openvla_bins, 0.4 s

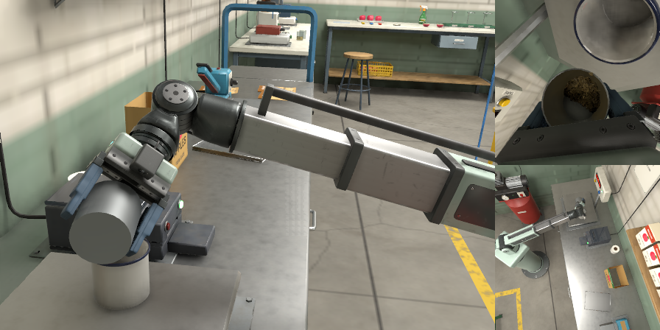R -186 80 641, -34 77 -55, 77 56 31, 82. Camera 528, 3 -93 -36

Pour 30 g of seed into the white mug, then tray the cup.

129 131 134 111 128 127 196
